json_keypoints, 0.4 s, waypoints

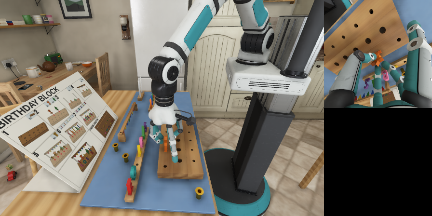R 395 498 95, -1 0 -100, 97 24 -1, 20, tips 0 -20 146, 97 -32 141, 10 14 147, -11 14 146, -96 -31 141. Base. Camera 284 905 473, 24 -83 -51, -96 -27 -2
{"arm": {"points": [395.2, 497.8, 215.0, 375.1, 492.6, 95.1, 414.1, 502.4, 94.9], "thumb": [0.0, -19.7, 146.4], "index": [96.8, -31.6, 141.2], "middle": [10.2, 14.1, 146.5], "ring": [-10.5, 13.7, 146.3], "little": [-96.2, -31.3, 140.9]}, "base": [0.0, 0.0, 0.000]}

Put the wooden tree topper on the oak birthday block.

{"arm": {"points": [417.5, 488.0, 252.1, 395.3, 482.4, 132.2, 438.5, 493.2, 132.0], "thumb": [0.0, -20.5, 146.5], "index": [111.7, -36.5, 130.5], "middle": [11.6, 16.5, 146.7], "ring": [-12.1, 16.1, 146.3], "little": [-111.9, -36.6, 129.5]}}
